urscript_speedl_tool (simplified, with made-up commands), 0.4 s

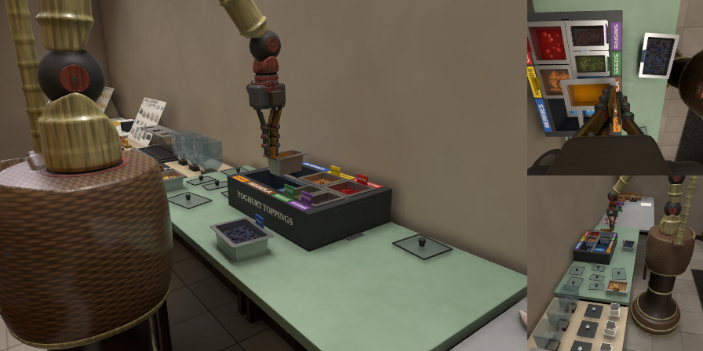R 9 259 1101, 2 100 0, -82 2 -58, 3. Base. Camera 491, -1 29 96, 100 3 0

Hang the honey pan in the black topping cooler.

speedl(in_tool([-0.223, -0.028, 0.004, 0.00, 0.00, 0.04]), a=5)
rq_move(255)
set_base([0.000, 0.000, 0.000])
